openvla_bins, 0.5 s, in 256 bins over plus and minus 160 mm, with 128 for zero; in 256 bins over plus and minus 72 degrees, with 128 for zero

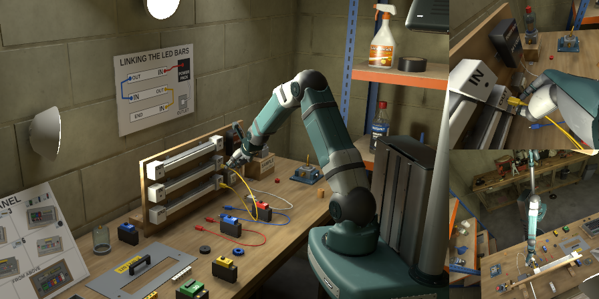R 15 65 1810, -74 55 38, 53 13 84, 6, tips 12 33 123, 15 64 126, 7 45 63. Base. Camera 822, 0 -94 -33

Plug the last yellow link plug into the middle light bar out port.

130 129 126 131 128 130 22 130 126 129 128 128 128 127 127 135 128 128 128
